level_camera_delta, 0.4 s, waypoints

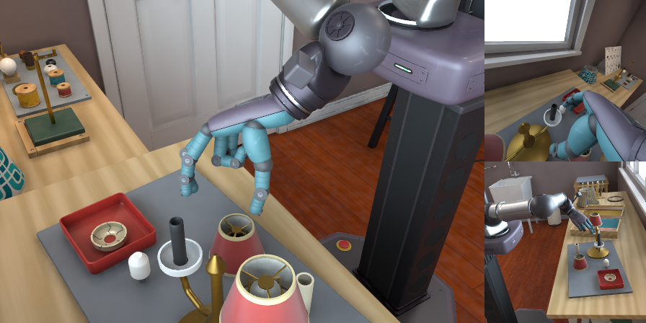R -23 385 445, -17 91 -38, -92 -1 40, 75, tips 15 2 124, 24 92 126, 6 92 125, -9 40 66, -21 39 60. Base. Camera 608, 0 60 80, 100 0 0

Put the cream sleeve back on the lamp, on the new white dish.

R602568513473484509500t500500500i500500500m500500500r500500500l500500500 B500500500
